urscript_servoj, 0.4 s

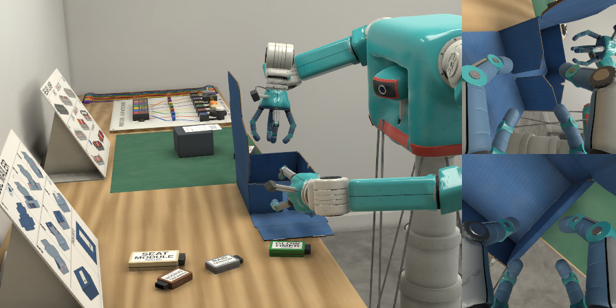R joints 63 36 -50 116 -112 99 -6, 412 -88 922, 15 16 -97, -3 -98 -17, 60, tips 0 -36 123, 36 0 123, 0 37 123, -36 0 123. L joints 15 59 -24 97 -44 57 -59, 427 248 883, 17 -96 -24, 50 -12 86, 67, tips 0 37 123, 44 0 124, 0 -44 124, -34 0 123. Torso joints 416. Base. Camera 713 1724 1372, -10 -96 -26, -99 12 -4
servoj([1.0951, 0.6319, -0.8775, 2.0235, -1.9466, 1.7249, -0.1018]) # right
rq_move(133) # right
set_thumb([0.000, -0.036, 0.123]) # right
set_index([0.036, 0.000, 0.123]) # right
set_middle([0.000, 0.037, 0.123]) # right
set_ring([-0.036, 0.000, 0.123]) # right
servoj([0.2614, 1.0258, -0.4193, 1.6914, -0.7719, 0.9914, -1.0226]) # left
rq_move(119) # left
set_thumb([0.000, 0.037, 0.123]) # left
set_index([0.044, 0.000, 0.124]) # left
set_middle([0.000, -0.044, 0.124]) # left
set_ring([-0.034, 0.000, 0.123]) # left
set_torso([0.416])
set_base([0.000, 0.000, 0.0000])

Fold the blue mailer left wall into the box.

servoj([1.0982, 0.6587, -0.8517, 2.0044, -1.7689, 1.7150, 0.7495]) # right
servoj([-0.2539, 1.0859, -0.1766, 1.9000, -0.6672, 0.9245, -1.2576]) # left
rq_move(122) # left
set_thumb([0.000, 0.040, 0.123]) # left
set_index([0.039, 0.000, 0.123]) # left
set_middle([0.000, -0.039, 0.122]) # left
set_ring([-0.039, 0.000, 0.123]) # left
